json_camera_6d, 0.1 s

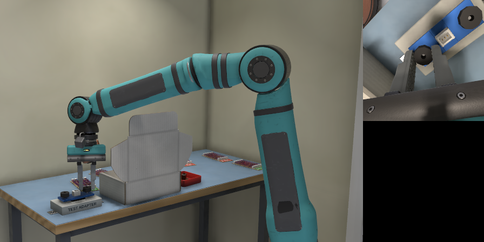R -282 192 1461, 2 100 0, -98 2 -22, 23. Camera 498, 2 -99 -17
{"arm": {"position": [-0.282, 0.192, 1.461], "rotation": [0.216, -0.005, -0.976, -0.976, 0.016, -0.216], "gripper": 0.023}}

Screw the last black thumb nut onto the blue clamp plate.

{"arm": {"position": [-0.281, 0.193, 1.461], "rotation": [-0.168, -0.010, -0.986, -0.985, -0.048, 0.168], "gripper": 0.000}}
